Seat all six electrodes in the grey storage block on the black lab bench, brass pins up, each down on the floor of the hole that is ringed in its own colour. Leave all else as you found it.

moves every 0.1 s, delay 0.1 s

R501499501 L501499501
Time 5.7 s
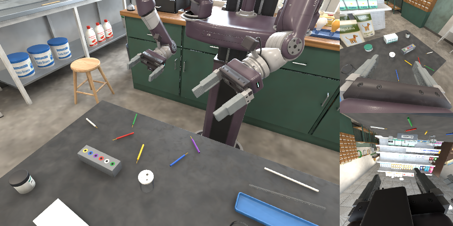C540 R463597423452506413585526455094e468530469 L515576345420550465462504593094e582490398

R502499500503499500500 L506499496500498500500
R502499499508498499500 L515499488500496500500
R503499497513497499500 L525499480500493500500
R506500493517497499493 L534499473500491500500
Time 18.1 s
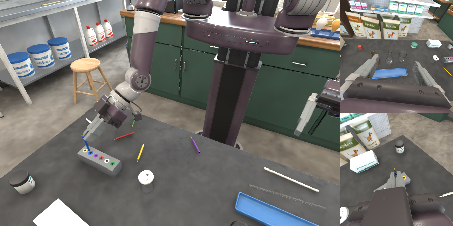C540 R433610347436557448437500577005e487520411 L572575313446549432423504563094e605490392

hold
hold
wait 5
R500501502
R500504503500500499500
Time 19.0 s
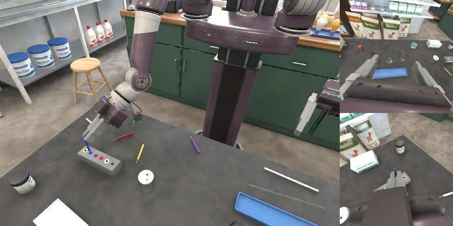C540 R433610347436557448437500577005e488520411 L572575313446549432423504563094e605490392

R500506504
R500506503
R500504502
R500503502
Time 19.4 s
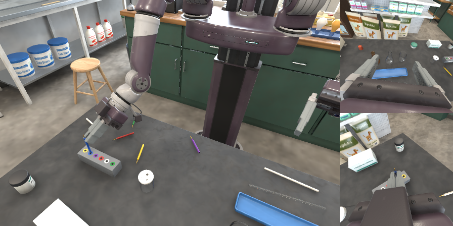C540 R433613347437557448437500577005e487522411 L572575313446549432423504563094e605490392

R500503501
R500503501
R501502501
R501502502
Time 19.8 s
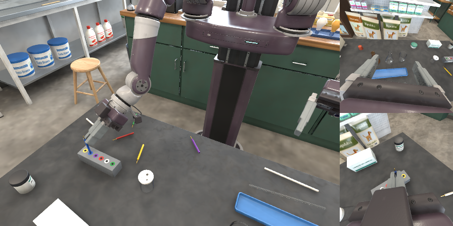C540 R432614347436557448437500577005e487523411 L572575313446549432423504563094e605490392

R501502502
R500500501
hold
hold
R500502501
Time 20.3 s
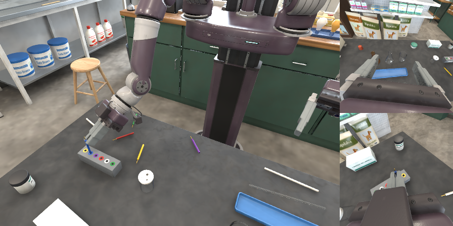C540 R433615347437557448437500577005e487524411 L572575313446549432423504563094e605490392

R500506501
R500509501
R501510501
R501509501
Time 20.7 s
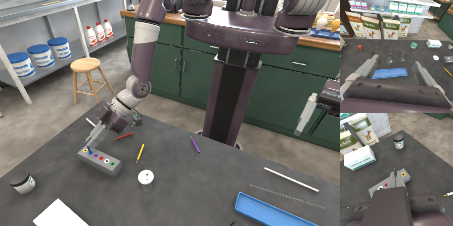C540 R433618347437557448437500577005e487526411 L572575313446549432423504563094e605490392

R500506501
R500504502
R500502501
hold
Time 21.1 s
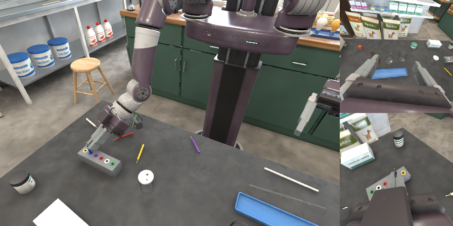C540 R433621347437557448437500577005e487530411 L572575313446549432423504563094e605490392

R500500501500500500510
R500500501500500500507
hold
hold
